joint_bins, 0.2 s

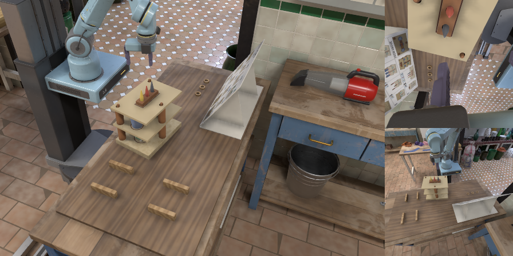R joints -23 31 -69 93 4 90 -4, 503 -180 352, 3 1 -100, -95 -30 -3, 72. Torso joints 513. Base. Camera 1020 -1167 1049, -23 70 -68, 93 35 4

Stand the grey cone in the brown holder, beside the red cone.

125 123 126 126 121 134 129 254 128 128 128 128
